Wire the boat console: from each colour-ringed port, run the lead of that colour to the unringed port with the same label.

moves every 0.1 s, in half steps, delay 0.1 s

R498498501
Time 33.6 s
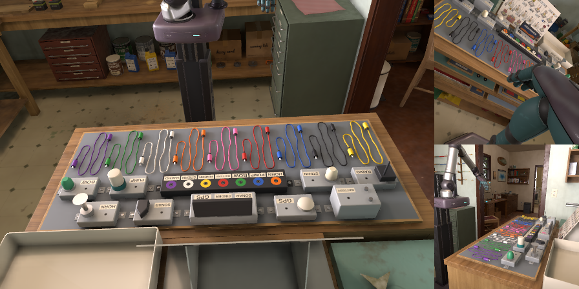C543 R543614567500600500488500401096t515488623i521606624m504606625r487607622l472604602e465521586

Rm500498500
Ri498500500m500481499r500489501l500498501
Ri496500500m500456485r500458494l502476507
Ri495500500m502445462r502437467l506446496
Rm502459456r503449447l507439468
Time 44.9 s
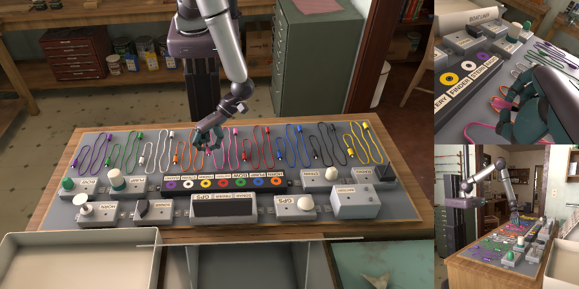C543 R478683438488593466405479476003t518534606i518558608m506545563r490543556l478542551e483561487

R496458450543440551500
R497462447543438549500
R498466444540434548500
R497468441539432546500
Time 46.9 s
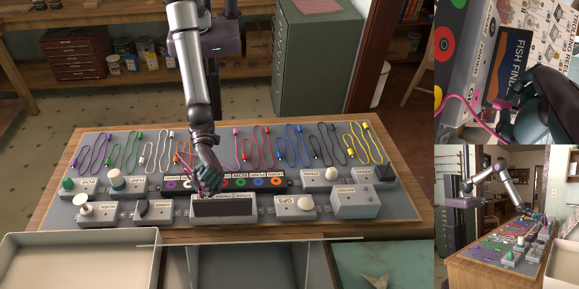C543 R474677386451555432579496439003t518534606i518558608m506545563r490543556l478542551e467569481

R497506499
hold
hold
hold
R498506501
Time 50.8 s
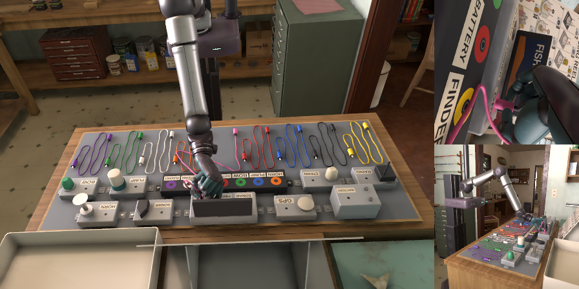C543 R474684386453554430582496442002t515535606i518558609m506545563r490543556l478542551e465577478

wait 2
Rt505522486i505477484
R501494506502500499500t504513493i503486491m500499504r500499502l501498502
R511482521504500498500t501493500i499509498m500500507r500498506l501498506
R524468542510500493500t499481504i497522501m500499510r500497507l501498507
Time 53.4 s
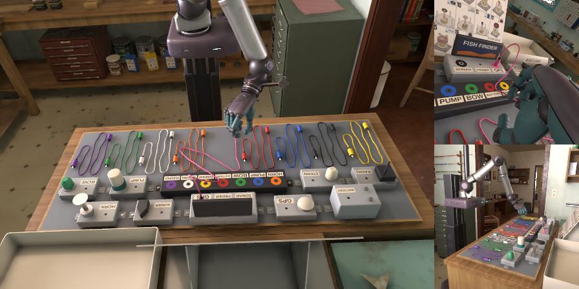C543 R507670438494592462431469435015t517525606i518566607m506543574r490540566l479539559e490552496

R517542534482574451500t501503500i500500501m500501500r500500499l500499500
R516550532483572449500t501506498i501494498m500501499l500500499
R514564529484570448500t500497501i499503501m500500501r500500501l500500501
R511576526486564452500
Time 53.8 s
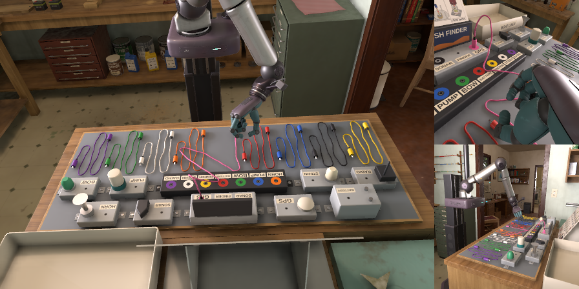C543 R510677443502588453405486471007t518531605i518562607m506544573r490540565l479539559e493559492

R507580517491546463500i499504501
R503574512494528476500
R501552506
hold
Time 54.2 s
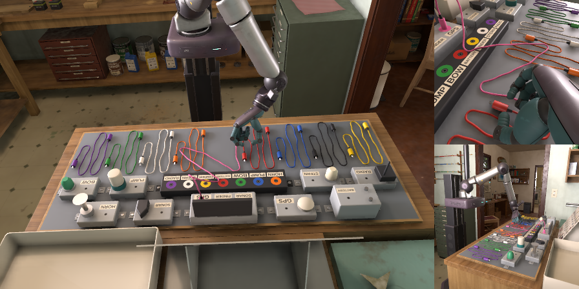C543 R512689445506585447400505496012t518528606i517566607m506543574r490540566l479539560e495568487

hold
hold
hold
R488506492501504502500
R479516485501508502500
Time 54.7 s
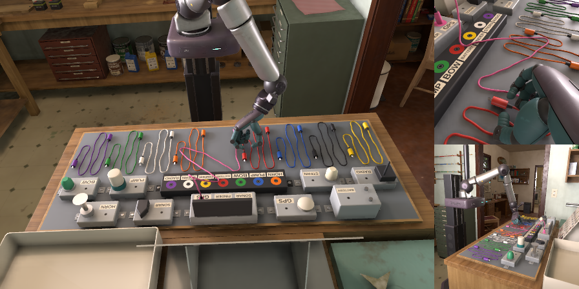C543 R512691445507585447400506497012t518528606i517566607m506543574r490540566l479539560e495571486

R476526484
R483532490500506500500
R490532496
R496528500
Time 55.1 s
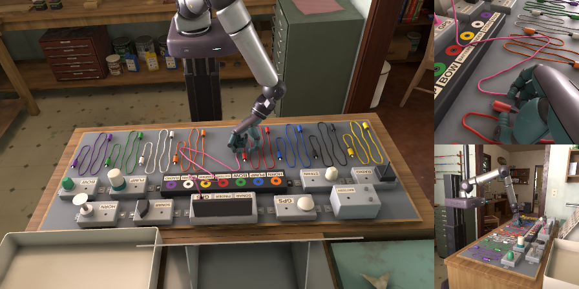C543 R509695443504585447400505500012t518528606i517566607m506543574r490540566l479539560e495574484

R496518502
R498510501
hold
Rt500505500i501495500
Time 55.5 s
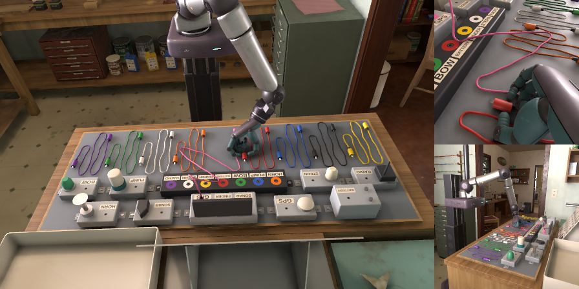C543 R509698443504585447400505501012t518528606i517566607m506543574r490540566l479539560e496577483

hold
hold
Rt500502500i500495500
Ri500495500
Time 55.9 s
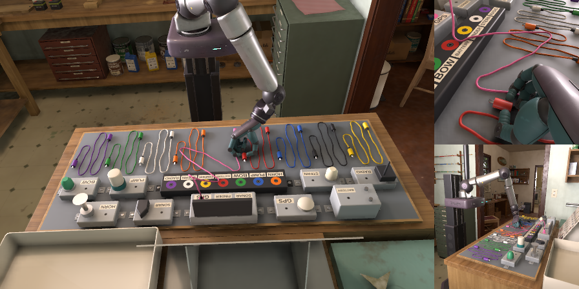C543 R509698443503585448400504501006t518532606i518562608m506543574r490540566l479539560e496577483

Rt500502500i500495500
Rt500501499i500497499
Rt501507496i502492496m500500497r500501498l500500498
Rt501512494i502487493r500500497l501500497
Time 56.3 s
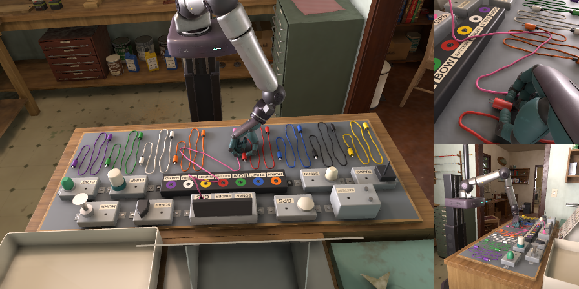C543 R509698443503585448400504501003t518533607i518559608m506543574r490540566l479539560e495577483

Rt502513493i503487492m500500497
R501502502m500500497r500500497l501501497
Rt501513493i503487492m500500497
Rm500500497r500500497l500500498
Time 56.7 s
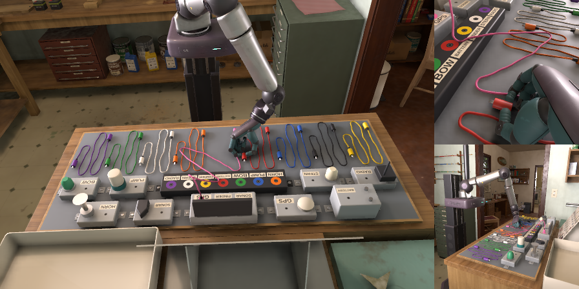C543 R508698443503585448400504501002t518534606i518558608m506543571r490541564l479539557e495577483

Rm500500497r500500497l500500498
hold
Rt501513493m500500497r500500497l500501498
hold
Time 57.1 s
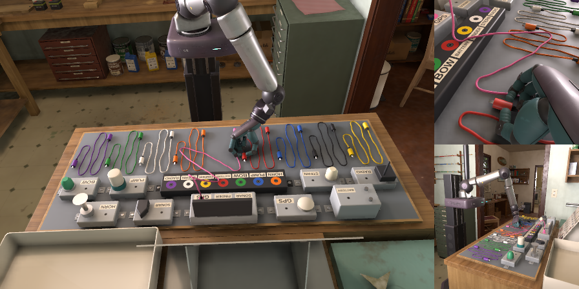C543 R509698443503585448400504501002t518534606i518558608m507543567r490541561l479540554e496577483

Rm500501497r500501497l500501498
hold
hold
Rm500501499r500501498l500501499
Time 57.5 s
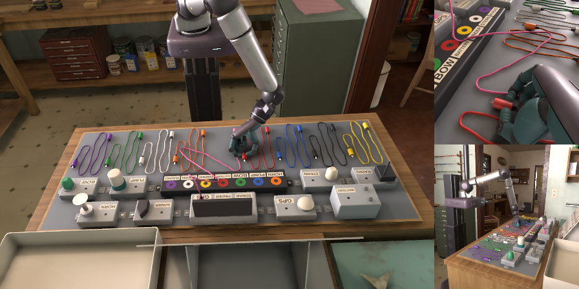C543 R509698443503585447400505501002t518534606i518558608m507544563r490542557l478541552e496577483

hold
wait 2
R497472499502498504500
R495444493506492508500
R487416479516480523500
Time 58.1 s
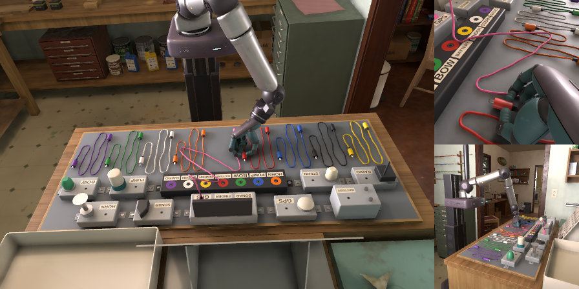C543 R509697443503585448400504500003t518534606i518558608m507545563r490543556l478542551e496577483

R480406467527468538500t501509496i502490495r499501500
R475412456537456552500t500506498i501493497
R476422449541450556500
R475432446545448559500t501508496i502491495
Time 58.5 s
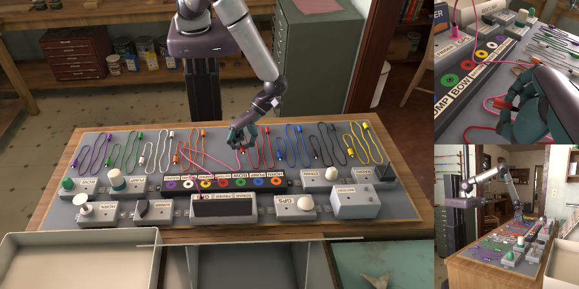C543 R506683438493592460403485482003t517534606i518558608m507545563r489543556l478542551e493568486

R473440446545446559500t501510495i502490494
R472446445544446557500t501511494i502489493
R473452446544444557500t501512494i502488493
R473458446544444557500t502514493i503487492
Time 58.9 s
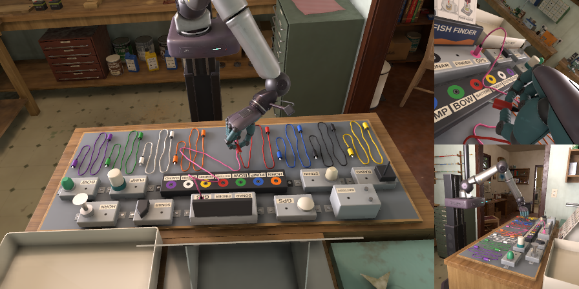C543 R501674429472594479421465449003t517534606i518558608m507545563r489543556l478542551e492565487

R474464448543442556500
R474472450543442556500
R475476452543442556500
R476484454543442556500
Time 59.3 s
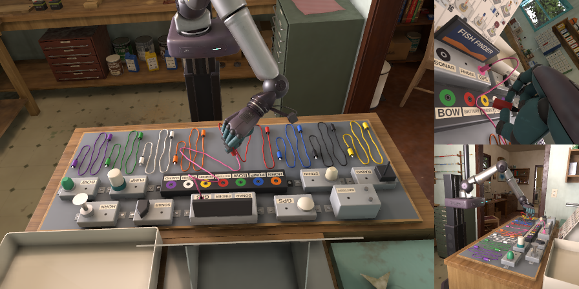C543 R496668421450586489454462420003t518534606i518558608m507545563r489543556l478542551e491564488

R478492457542440554500
R476504460541440554500
R477516462540440553500
R477542466537442552500
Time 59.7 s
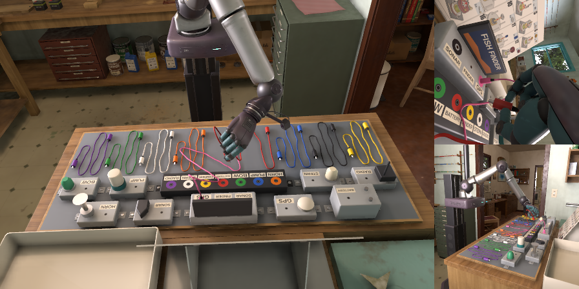C543 R492667414430570488493475403003t518534606i518558608m507545563r489543556l478542551e491565487

R479564472535446546500
R481578482525462533500
R485574491514478518500
R490552498505490507500
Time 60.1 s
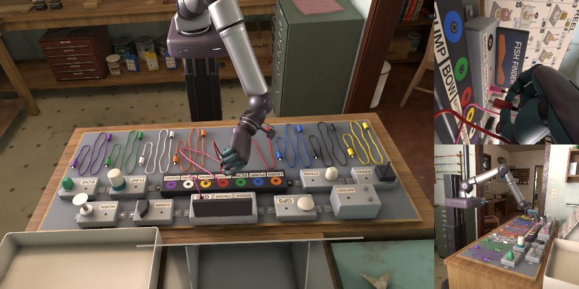C543 R489676409419555479522495403003t518534606i518558608m507545563r489543556l478542551e492571485

Rt501510495i502490494
Rt500506497i501493496r500500499
hold
hold
